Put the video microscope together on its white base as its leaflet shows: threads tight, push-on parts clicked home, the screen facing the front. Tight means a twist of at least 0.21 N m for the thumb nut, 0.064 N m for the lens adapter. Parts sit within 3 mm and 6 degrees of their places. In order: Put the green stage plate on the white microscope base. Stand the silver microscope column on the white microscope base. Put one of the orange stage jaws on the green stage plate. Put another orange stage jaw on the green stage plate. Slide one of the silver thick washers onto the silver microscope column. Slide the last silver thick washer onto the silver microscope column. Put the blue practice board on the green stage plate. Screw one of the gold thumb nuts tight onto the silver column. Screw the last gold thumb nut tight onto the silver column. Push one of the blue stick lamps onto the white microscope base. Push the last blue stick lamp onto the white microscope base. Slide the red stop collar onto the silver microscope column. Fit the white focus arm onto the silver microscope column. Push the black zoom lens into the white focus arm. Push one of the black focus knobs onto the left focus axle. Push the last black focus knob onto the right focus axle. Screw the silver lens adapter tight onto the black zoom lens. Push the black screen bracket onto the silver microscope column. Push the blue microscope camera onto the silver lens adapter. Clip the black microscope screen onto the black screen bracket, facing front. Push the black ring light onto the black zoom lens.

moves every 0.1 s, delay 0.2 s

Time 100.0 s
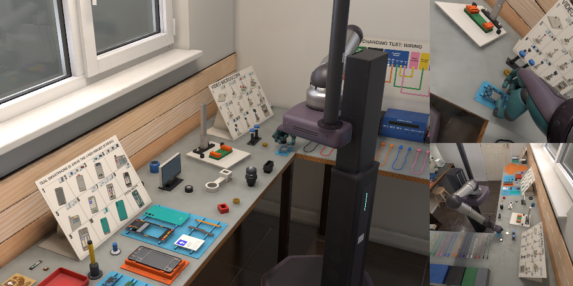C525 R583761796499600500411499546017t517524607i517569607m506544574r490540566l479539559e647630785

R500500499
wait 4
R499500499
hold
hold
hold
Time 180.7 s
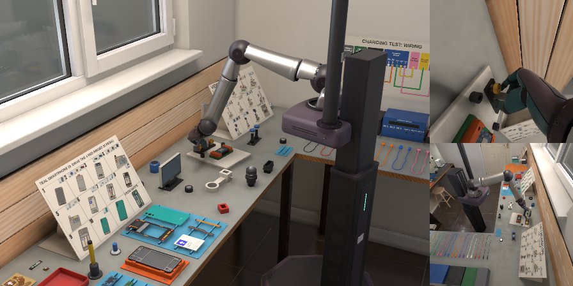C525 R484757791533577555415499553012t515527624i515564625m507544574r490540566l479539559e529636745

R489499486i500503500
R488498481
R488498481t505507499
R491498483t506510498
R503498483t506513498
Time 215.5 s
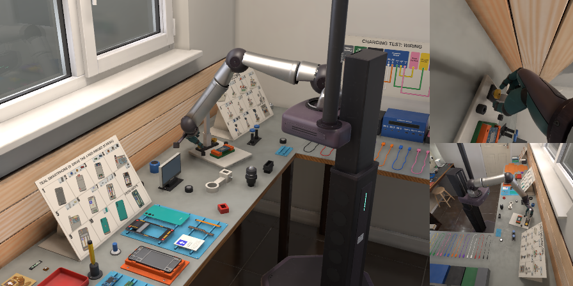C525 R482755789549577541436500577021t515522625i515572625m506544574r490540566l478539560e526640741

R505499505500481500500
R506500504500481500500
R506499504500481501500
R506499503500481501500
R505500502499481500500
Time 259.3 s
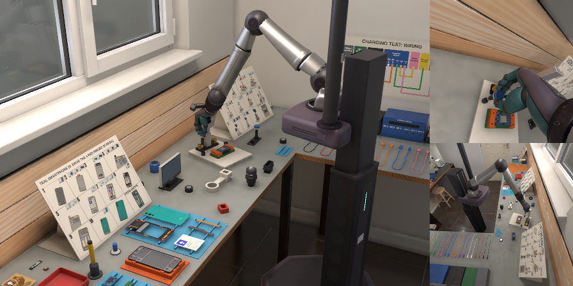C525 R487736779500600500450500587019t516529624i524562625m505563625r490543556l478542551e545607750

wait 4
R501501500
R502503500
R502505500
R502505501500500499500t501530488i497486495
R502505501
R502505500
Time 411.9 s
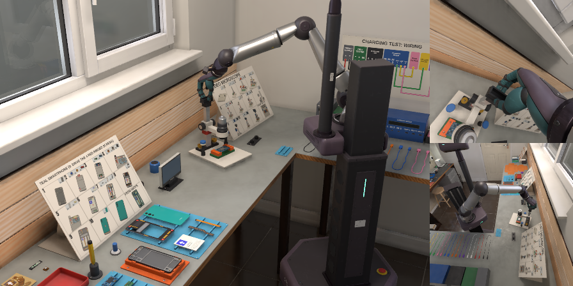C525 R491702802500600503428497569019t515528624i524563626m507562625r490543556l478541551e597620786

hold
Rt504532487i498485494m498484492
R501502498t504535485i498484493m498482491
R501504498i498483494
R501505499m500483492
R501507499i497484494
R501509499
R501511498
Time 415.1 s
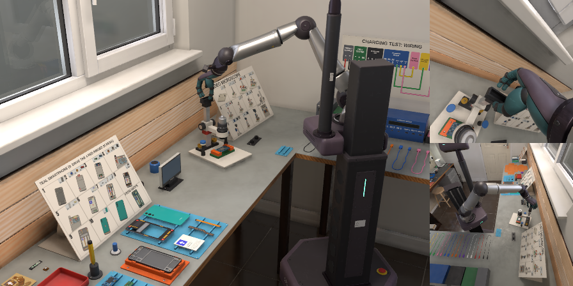C525 R491697801499600503428497570036t515521624i524572625m506573625r490541561l479539556e599619786

R501470499r500500502
R502479499r500500502
Rr500500502
R501494499
R501498500r500499501
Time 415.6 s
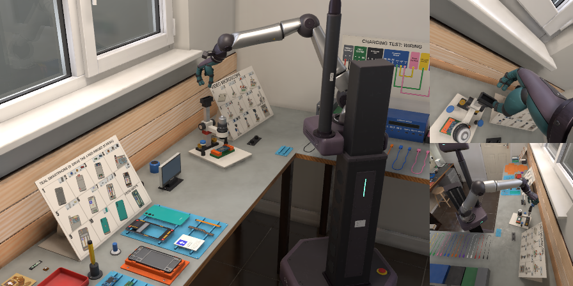C525 R491684801500600502428498570036t515522624i524572625m506572625r490541565l478539559e601617786

hold
hold
hold
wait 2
B496504500
B489511500
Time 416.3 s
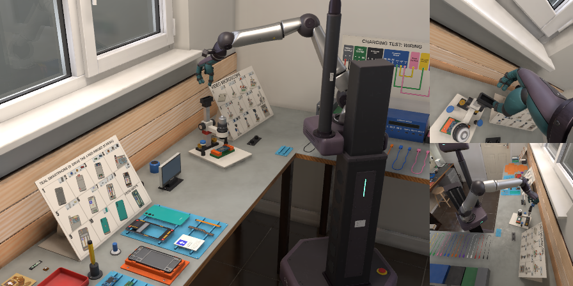C525 R491683801500600502428498570036t515522624i524572625m506572625r490540566l478539559e601617786

B481519500
B474527500
R501499498 B468534500
B462538500
B458542500
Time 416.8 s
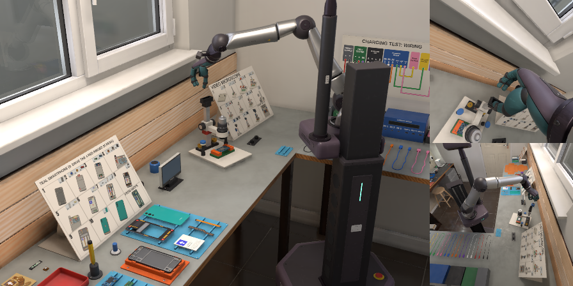C525 R482683788500600502428498570036t515522624i524572625m506572625r490540566l478539559e592617773

B456545500
B455547500
B455547500
B456545500
B458542500
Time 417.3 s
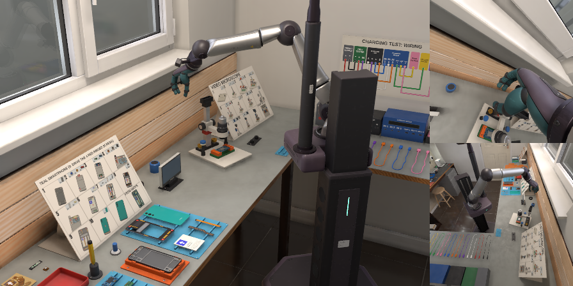C525 R461683760500600502428498570036t515522624i524572625m506572625r490540566l478539559e571617745

B462538500
B467533500
B473527500
B480521500
B488513500
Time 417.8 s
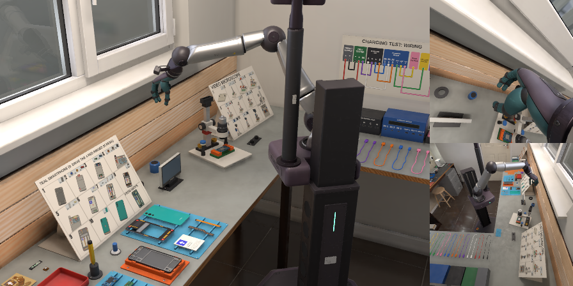C525 R445683737500600502428498570036t515522624i524572625m506572625r490540566l478539559e556617722

hold
hold
hold
hold
hold
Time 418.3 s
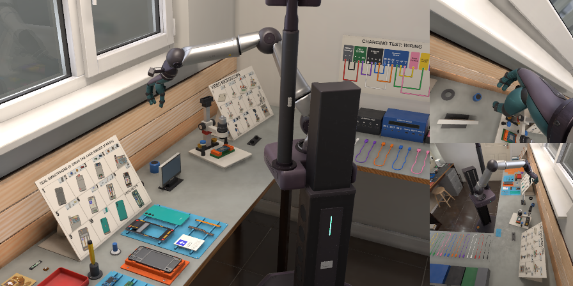C525 R443683734499600502429498570036t515522624i524572625m506572625r490540566l478539559e553617718

hold
hold
hold
R501498500500501500500t500488500i500512500m500512500
R500500502500503500500t500478500i500522500m500522500
R498518505500507500500
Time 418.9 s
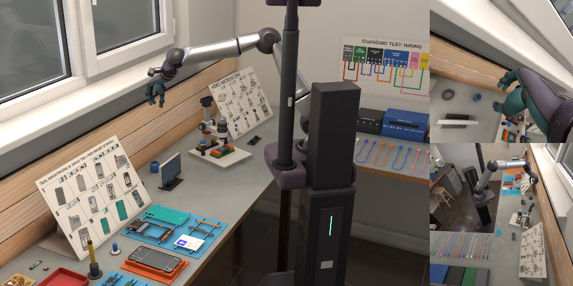C525 R443683734500600502429498570041t515519624i524575626m506575625r490540566l478539559e553617718

R496540508500511500500
R494558511499513500500
R494566513499514500500
R494568514500515500500
R494569513500515500500e466531499
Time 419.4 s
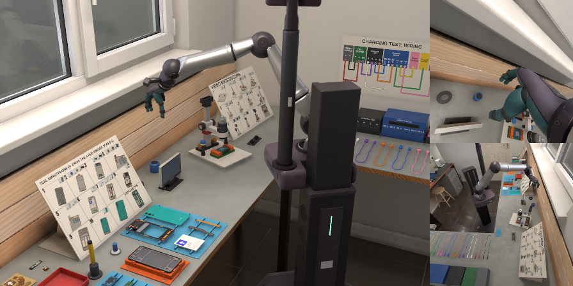C525 R440700738500600501440499580079t515500624i524594625m506594625r490540566l478539559e545623719

R493569513500515501500
R493569513500515501500
R493568514500514501500
R493567514500514500500
R494560513500512500500
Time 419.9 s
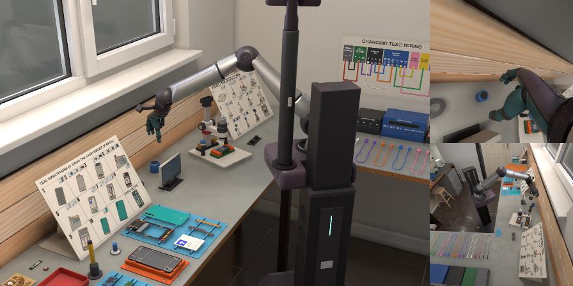C525 R437730744500600500459500591079t515499624i524594625m506594625r490540566l478539559e531638720

R495552510500510500500
R497538506500507501500e483530496
R499525503
R500513500
R501505500
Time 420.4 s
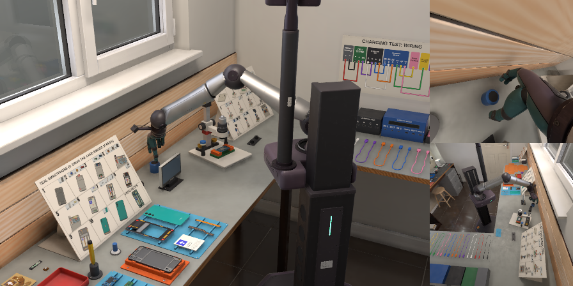C525 R434750748500600500472500596079t515499624i524594625m506594625r490540566l478539559e522653719

hold
hold
hold
R501503500t500507500i500494500m500494500
R502509500t500513500i500488500m500488500
R502517500t500513500i500488500m500488500
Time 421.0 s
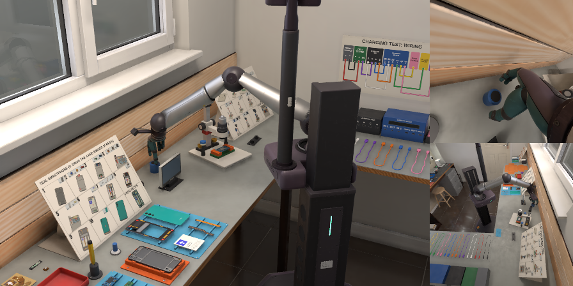C525 R434752748500600500472500596076t515501624i524592625m506592625r490540566l478539559e521654719

R502521499t500512500i500488500m500488500
R501519499t500511500i500488500m500488500
R501514499t500509500i500488500m500488500
Rt500508500i500494500m500499500
Rt501505499i499498499m500498499
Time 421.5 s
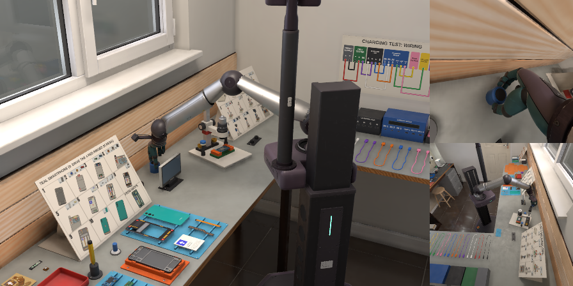C525 R434759748500600500472500596040t515518624i524573626m506574626r490540566l478539559e520659720

Rt502520496i498492498m500491497r500501498l501500498
Rt503532490i498484496m500484495r500500497
Rt504534488i498482495m500483494r500500497l501500497
Rt504536488i497480495m500481494r500500497
Rr500500497l501500498
Rr500500497l500501498
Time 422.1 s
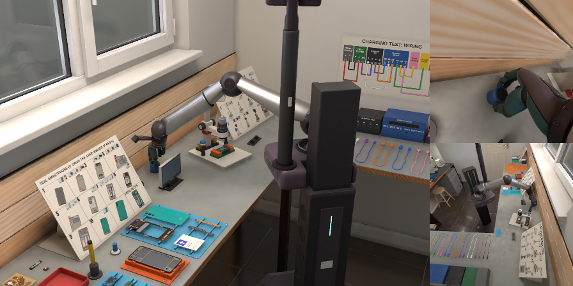C525 R434760748500600500472500596037t515520624i524572625m506573625r490540562l479539556e519659719

Rr500500497l500500498
Rt504535488i498482495m499482494l500500498
Rt504534489m499483494r500501497l500501498
hold
R502498500t503532490i497483496m500484495l500501499
R504491500r499501499l500501499
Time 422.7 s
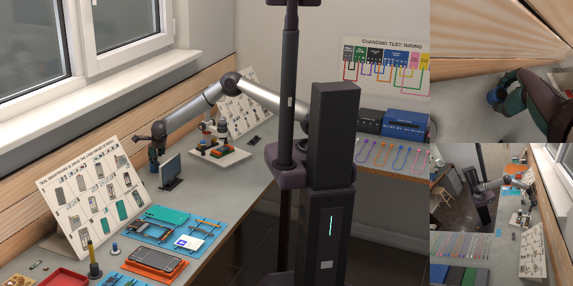C525 R434760748500600500472500596037t515520624i525571625m505573625r490541558l479540552e519659719

R511479504t503531490
R523465509r500502499
R534455514
R542450517500501500500t503530491i498484496e534448508
R545449519
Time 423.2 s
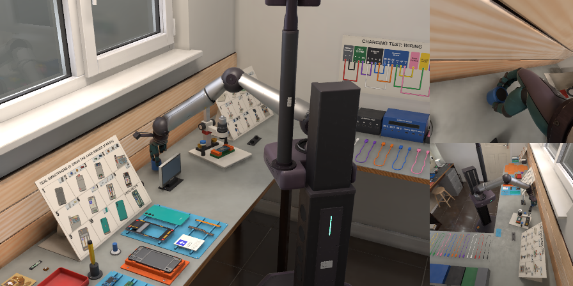C525 R439753750500600500472500596037t515520624i524572626m505573625r490542556l478542551e525649722

R547449520t503529491m501485495
R547449520
R547449520t502529492m500485495
R547448520
R547449520
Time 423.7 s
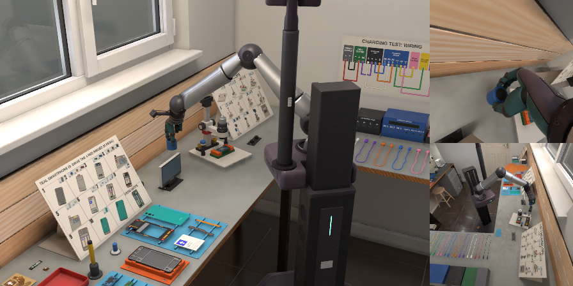C525 R457732759499600500473500596037t515520624i525571626m506573625r490543556l478542551e543628725

R548450520e547465492
R549453521500501500500
R553459523
R557468526
R560478528
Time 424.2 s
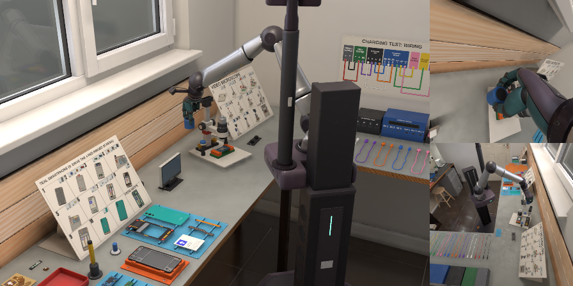C525 R477711768499600500473500596037t515520624i525571626m506573625r490543556l478542551e564613722

R562488528
R560495527
R554500524
R540504518
R523509510500501499500
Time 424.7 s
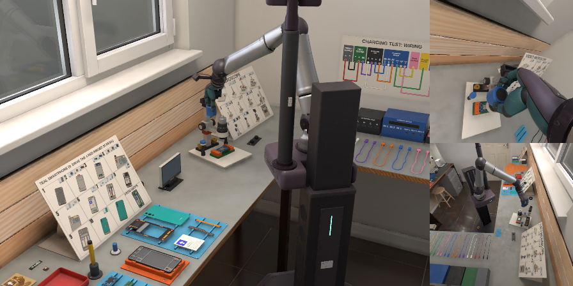C525 R502704780499600500473500596037t514520624i525571626m506573625r490543556l478542551e580606718

R510509504e497501500
R503506500
Rt504529492i497485496m500486496
hold
hold
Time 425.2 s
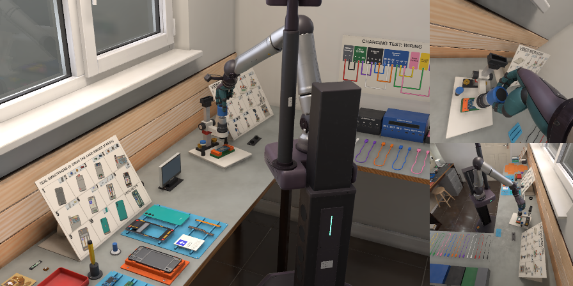C525 R510708784500600500474500597037t514520624i525571626m506573625r490543556l478542551e581606717

hold
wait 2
R501499499500500501500
R501500500
R501501500
R502503500
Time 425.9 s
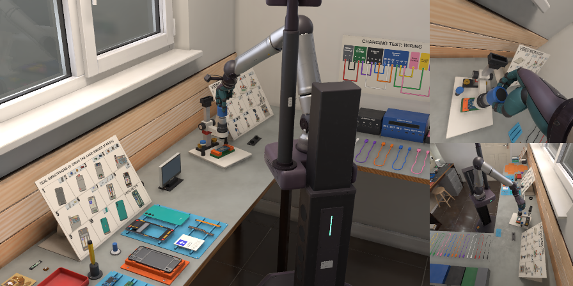C525 R510708784500600500474500597037t516520624i524571626m506572625r490543556l478542551e581606717

R501504499
R501505499t502529492
R501505499
R502505499501499500500
R502504499
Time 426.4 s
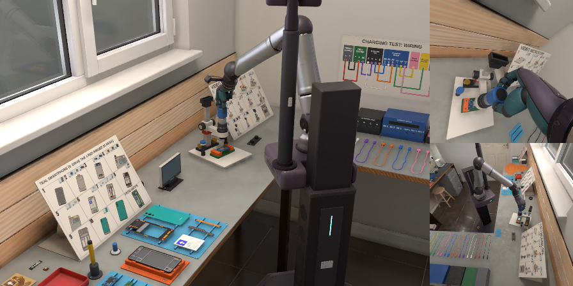C525 R509709784499600500474500597037t515520624i524571626m506572625r490543556l478542551e580606718

hold
hold
hold
Rt502533489i498483495m500484494
R501503500t502536488i498482495m500483494
R501505500
